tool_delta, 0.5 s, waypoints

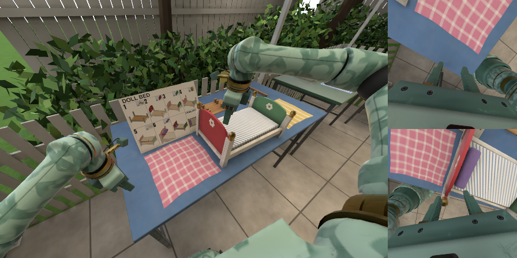R 132 299 394, -2 100 9, 45 -7 89, 52. L -234 439 201, 14 98 11, 77 -3 -64, 44. Base. Head -22 43. Camera 1380, 0 68 73, 100 0 0

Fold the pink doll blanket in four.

R505412531489469439494 L554589583495510531497 B500500500 E500500
